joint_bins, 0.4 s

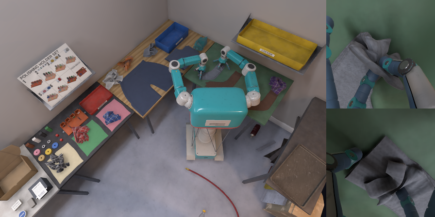R joints 84 26 -64 54 80 -92 -100, 601 -133 815, 0 0 -100, -79 61 -1, 65, tips 0 -39 123, 96 0 108, 0 39 123, -93 0 111. L joints 95 39 -79 92 -84 86 155, 479 93 858, 0 2 -100, 11 99 2, 2, tips 0 7 124, 76 0 122, 0 -9 122, -83 0 119. Torso joints 328. Base. Camera -681 310 2350, 45 9 -89, 4 -100 -8

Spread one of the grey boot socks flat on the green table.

128 128 128 128 128 128 128 133 128 128 128 128 128 128 128 128 128 128 128 128 135 115 130 117 132 132 132 0 128 128 128 128 128 128 128 128 128 128 128 128 128 128 128 128
